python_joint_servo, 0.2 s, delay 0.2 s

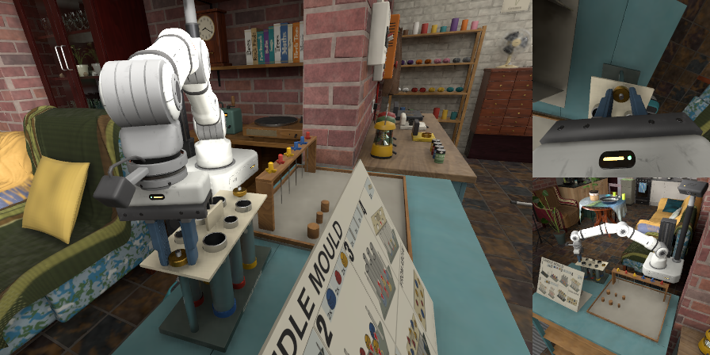R joints 60 53 50 0 78 7, 419 -614 170, 0 0 -100, -92 -39 0, 29. Torso joints 502. Base. Camera 667 -841 416, -38 84 -39, 92 40 -5
arm.servo_j([1.043, 0.919, 0.864, 0.002, 1.358, 0.130])
arm.gripper.move(0.029)
torso.move(0.502)
base.move(0.000, 0.000, 0.000)

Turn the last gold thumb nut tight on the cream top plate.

arm.servo_j([1.043, 0.920, 0.864, 0.002, 1.357, 0.147])
arm.gripper.move(0.039)
